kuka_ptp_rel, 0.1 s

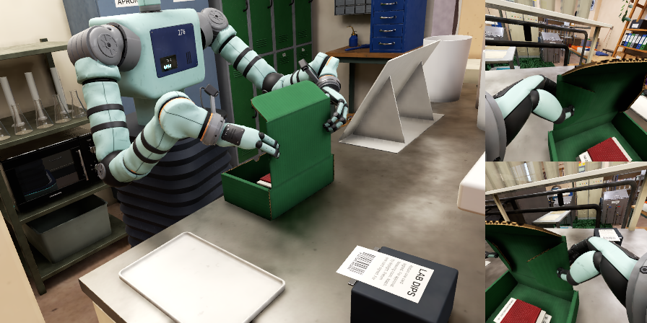R joints 16 18 13 113 73 -89 65, 498 -232 164, 21 76 -62, 97 -26 1, 9, tips 13 32 102, 18 52 104, 4 54 103. L joints 44 12 -23 81 75 -67 55, 545 -52 164, -19 -76 -62, -97 25 -1, 7, tips 13 -34 101, 17 -52 103, 4 -56 103. Torso joints 372. Base. Camera 861 -873 456, -52 76 -39, 85 52 -9

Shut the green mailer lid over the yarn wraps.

R: PTP_REL {A1 0.24, A2 -0.20, A3 -0.23, A4 -0.22, A5 -0.38, A6 0.14, A7 0.01}
R: GRIP(0.0)
R: SET_thumb({thumb_x 0.3, thumb_y 3.0, thumb_z -1.2})
R: SET_index({index_x 0.2, index_y -2.0, index_z -1.0})
R: SET_middle({middle_x 0.0, middle_y -1.3, middle_z -0.5})
L: PTP_REL {A1 0.20, A2 -0.24, A3 -0.10, A4 -0.27, A5 -0.22, A6 0.13, A7 0.06}
L: GRIP(0.0)
L: SET_thumb({thumb_x -0.1, thumb_y -3.0, thumb_z -0.5})
L: SET_index({index_x -0.3, index_y 2.5, index_z -0.4})
L: SET_middle({middle_x 0.0, middle_y 2.3, middle_z 0.1})
